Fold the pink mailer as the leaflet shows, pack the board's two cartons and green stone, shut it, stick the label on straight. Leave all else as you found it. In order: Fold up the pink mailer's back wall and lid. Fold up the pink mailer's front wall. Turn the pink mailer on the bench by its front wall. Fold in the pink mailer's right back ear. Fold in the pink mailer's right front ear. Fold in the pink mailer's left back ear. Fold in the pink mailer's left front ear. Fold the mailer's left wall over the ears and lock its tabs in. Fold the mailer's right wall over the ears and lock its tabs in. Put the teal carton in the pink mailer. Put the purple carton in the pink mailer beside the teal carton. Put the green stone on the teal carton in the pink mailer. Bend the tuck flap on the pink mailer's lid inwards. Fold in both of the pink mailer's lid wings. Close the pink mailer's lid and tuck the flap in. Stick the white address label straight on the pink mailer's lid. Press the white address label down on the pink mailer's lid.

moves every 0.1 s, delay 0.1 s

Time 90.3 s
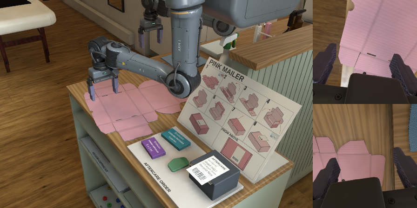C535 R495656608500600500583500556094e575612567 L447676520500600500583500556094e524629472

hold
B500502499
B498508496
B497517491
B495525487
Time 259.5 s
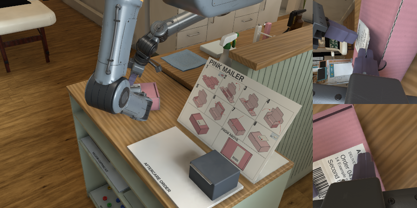C535 R471683558461591511505490599000e569592571 L477681535487534593505594466000e470606416

hold
L500500500500500500512
hold
hold
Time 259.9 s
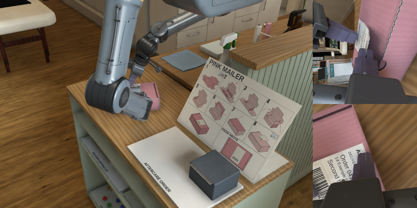C535 R471683558461591511505490599000e569592571 L477681535487534593505594466000e470606416

hold
hold
hold
L501500494
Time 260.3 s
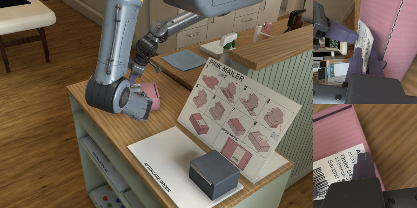C535 R471683558461591511505490599000e569592571 L477681535487534593505594466013e470606417

L502500485
L503500478
L503500478
L502508483
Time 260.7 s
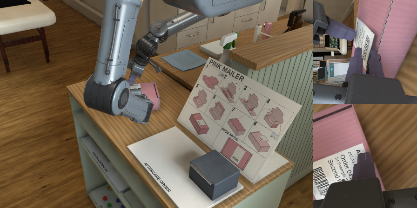C535 R471683558461591511505490599000e569592571 L478681530487534593505594466013e470605413

L501518491
L500521498
L499516504
R500502495 L498509506
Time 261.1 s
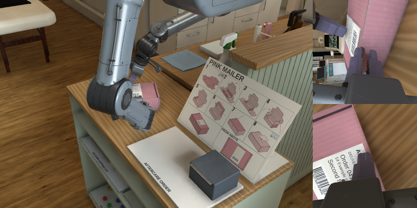C535 R471683558461591511505490599000e569592571 L479687525487534593505594466013e472605413

R501503487
R503503478 L500501500
R504504473
R504504475
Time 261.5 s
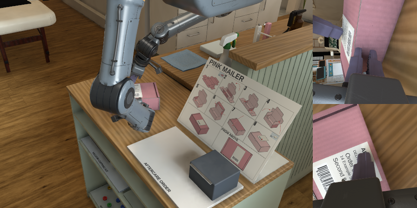C535 R471683554461591512506489599000e569593570 L478690526487534593505594466013e473606415

R504504472e498504494
R504504472
R504503475
R505503474
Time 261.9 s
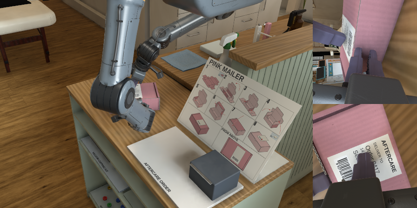C535 R472684545461591512506489599000e569595568 L478690526487534593505594466013e473606415

R505503474
R503503480
hold
R501502494
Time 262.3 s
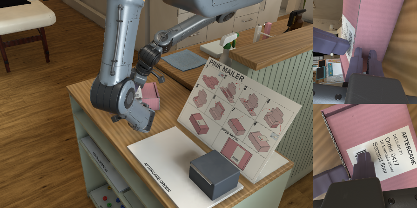C535 R474684536461591512506489599000e569597565 L478690526487534593505594466012e473606415

hold
hold
R501493496499500500540 L502500488500500500528
R501482497 L503499476
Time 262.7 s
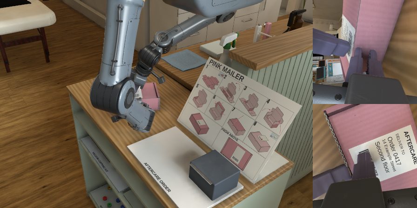C535 R474684536461591512506490599000e569597565 L478690526487534593505594466012e473606415

R500470501e505497506 L504497470
R499464502e505498505 L504492473
R499462503e505500501 L504488475
R500462501e504503496 L504486475
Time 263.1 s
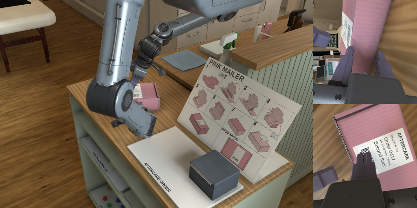C535 R474672535461591511506490599008e571596567 L480688515487534593505594466040e472603407

R499462502e502506491 L503484477
R499465503e499508487 L502482481
R499478502e497505490 L501488489
hold
